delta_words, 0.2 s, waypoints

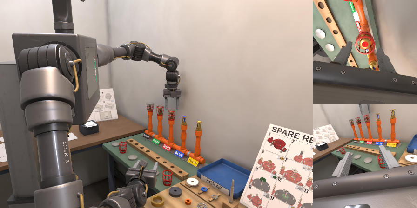R -36 482 835, 19 -1 98, 98 0 -19, 66. L 102 388 1391, 0 100 0, 99 0 13, 59. Base. Camera 668, 0 25 97, 100 -1 0

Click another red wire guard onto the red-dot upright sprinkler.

R down 1 away 1 tipaway 0 L down 1 away 1 open 9 B500500500
